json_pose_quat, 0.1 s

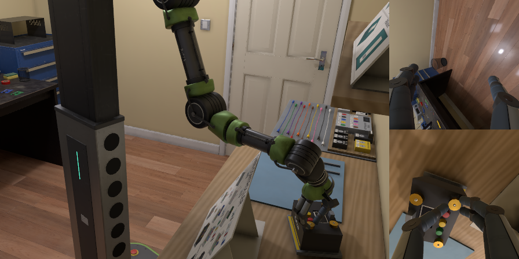R 125 -736 956, 0 0 -100, -89 46 0, 19, tips 0 -19 145, 12 18 146, -12 17 146. L 216 647 918, 54 41 -74, -62 -40 -67, 126, tips 0 75 145, 12 -74 147, -12 -74 147. Base. Camera -751 -1027 1620, 69 59 -41, 66 -75 3
{"right": {"position": [0.125, -0.736, 0.956], "rotation": [0.001, 0.518, -0.856, -0.002], "gripper": 0.019, "thumb": [0.000, -0.019, 0.145], "index": [0.012, 0.018, 0.146], "middle": [-0.012, 0.017, 0.146]}, "left": {"position": [0.216, 0.647, 0.918], "rotation": [0.329, -0.822, 0.439, -0.151], "gripper": 0.126, "thumb": [0.000, 0.075, 0.145], "index": [0.012, -0.074, 0.147], "middle": [-0.012, -0.074, 0.147]}, "base": [0.000, 0.000, 0.000]}

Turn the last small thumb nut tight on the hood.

{"right": {"position": [0.125, -0.736, 0.957], "rotation": [0.002, 0.739, -0.673, -0.001], "gripper": 0.023, "thumb": [0.000, -0.020, 0.145], "index": [0.012, 0.020, 0.146], "middle": [-0.012, 0.020, 0.146]}}
